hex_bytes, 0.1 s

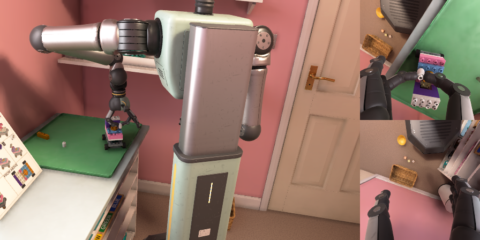R 137 624 1436, 0 100 0, -94 0 -33, 126, tips 0 -75 145, 23 74 147, 0 74 147, -23 74 147. L -218 603 1284, 5 100 2, -91 6 -42, 10, tips 0 16 128, 23 -78 145, 0 -12 130, -23 -84 143. Base. Camera 716, 3 39 92, 100 -9 0

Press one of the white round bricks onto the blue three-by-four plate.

80080080080080080000080080080080080080080080080080080080083C8128418017F7748FFF800800800800800800800800800800800800800800800
